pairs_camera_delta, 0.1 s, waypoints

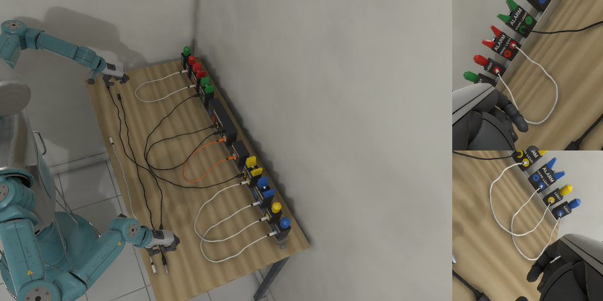R -208 340 1231, -5 74 67, 93 -21 30, 13, tips 18 28 107, 18 67 108, 6 44 74. L -493 -299 1664, -18 42 89, -93 22 -30, 12, tips 18 -28 106, 17 -66 108, 6 -44 74. Base. Camera 1295, 11 -59 -80

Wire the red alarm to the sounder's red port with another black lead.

R: position x=-9 y=+45 z=+59 rotation rx=+0.2 ry=-0.2 rz=-0.5 grip=-1 thumb thumb_x=+0 thumb_y=+0 thumb_z=+0 index index_x=+0 index_y=+0 index_z=+0 middle middle_x=+0 middle_y=+0 middle_z=-1 | L: position x=-7 y=+45 z=+60 rotation rx=+0.0 ry=+0.2 rz=-0.1 grip=+1 thumb thumb_x=+0 thumb_y=+0 thumb_z=+0 index index_x=+0 index_y=+0 index_z=+0 middle middle_x=+0 middle_y=+0 middle_z=+0 | base forward=+0 left=+0 turn_left=+0.0
